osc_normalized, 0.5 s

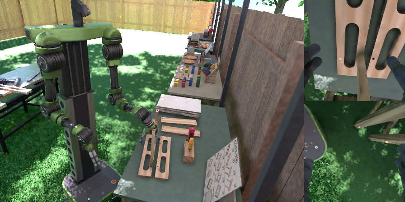R 313 -136 830, 33 10 -94, 92 -27 29, 126, tips 0 -75 146, 12 74 147, -12 74 147. L 531 192 923, 9 -12 -99, 80 60 0, 104, tips 0 61 146, 12 -60 147, -12 -60 147. Base. Camera 1295 -676 1867, -59 66 -46, 73 69 6

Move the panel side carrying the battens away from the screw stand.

[0.000, 0.000, 0.000, 0.000, 0.000, 0.000, -1.00, 0.000, 0.000, 0.000, 0.000, 0.000, 0.000, 0.000, 0.000, 0.000, -0.126, 0.105, -0.446, 0.111, 0.080, 0.001, -0.64, 0.000, 0.000, 0.000, 0.000, 0.000, 0.000, 0.000, 0.000, 0.000, 0.000, 0.000, 0.000]
